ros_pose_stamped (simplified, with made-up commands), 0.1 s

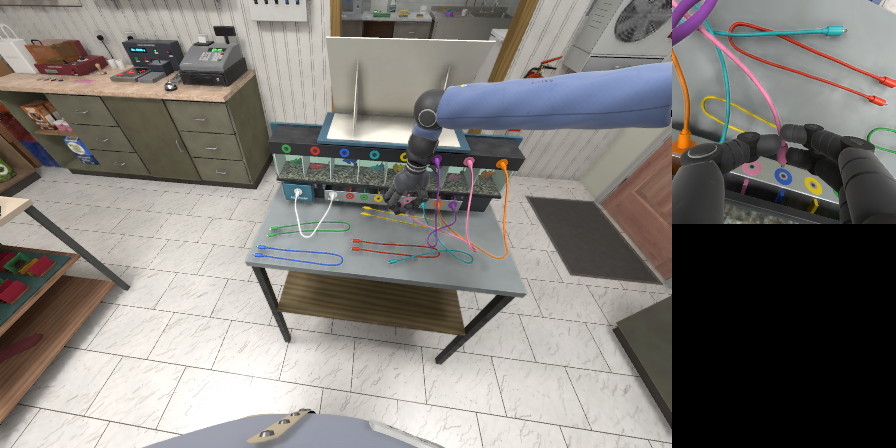R 803 -142 94, 6 2 -100, -29 96 0, 1, tips 0 -15 160, 15 4 160, -15 13 161. Base. Camera 137 5 706, 68 9 -73, 13 -99 0
pose: {position: {x: 0.8030, y: -0.1419, z: 0.0936}, orientation: {x: -0.144, y: 0.989, z: 0.004, w: 0.031}}
gripper: {position: 0.0010}
thumb: {thumb_x: 0.0000, thumb_y: -0.0147, thumb_z: 0.1596}
index: {index_x: 0.0152, index_y: 0.0045, index_z: 0.1598}
middle: {middle_x: -0.0152, middle_y: 0.0131, middle_z: 0.1606}
base: {forward: 0.0000, left: 0.0000, turn_left: 0.000}

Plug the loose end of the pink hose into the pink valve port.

pose: {position: {x: 0.8099, y: -0.1534, z: 0.0981}, orientation: {x: -0.031, y: 0.998, z: 0.000, w: 0.049}}
gripper: {position: 0.0000}
thumb: {thumb_x: 0.0000, thumb_y: 0.0013, thumb_z: 0.1486}
index: {index_x: 0.0152, index_y: -0.0063, index_z: 0.1529}
middle: {middle_x: -0.0152, middle_y: -0.0008, middle_z: 0.1536}
base: {forward: -0.0001, left: -0.0001, turn_left: 0.000}
